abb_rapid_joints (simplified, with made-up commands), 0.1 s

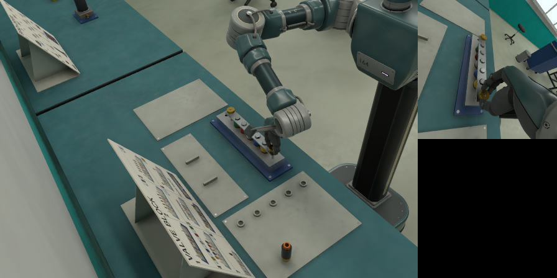R joints 99 12 -108 92 -74 110 11, 451 -20 893, -1 1 -100, -39 -92 0, 18, tips 14 28 124, 24 62 125, 5 60 125, -10 42 56, -22 42 51. Torso joints 629. Base. Camera 957 576 1733, -31 -63 -71, -84 54 -11
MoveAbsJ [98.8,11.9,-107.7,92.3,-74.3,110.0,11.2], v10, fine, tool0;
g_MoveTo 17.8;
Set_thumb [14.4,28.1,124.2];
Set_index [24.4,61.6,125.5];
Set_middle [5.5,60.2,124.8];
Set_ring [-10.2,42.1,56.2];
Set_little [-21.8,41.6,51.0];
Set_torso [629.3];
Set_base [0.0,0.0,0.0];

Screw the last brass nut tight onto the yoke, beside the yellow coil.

MoveAbsJ [96.3,13.9,-105.7,84.4,-63.1,108.0,31.5], v400, fine, tool0;
g_MoveTo 2.8;
Set_thumb [18.5,45.0,119.2];
Set_index [22.4,51.8,122.0];
Set_middle [5.4,53.5,122.0];
Set_ring [-10.5,42.4,55.8];
Set_little [-21.5,41.5,51.0];
Set_base [0.1,0.0,0.0];
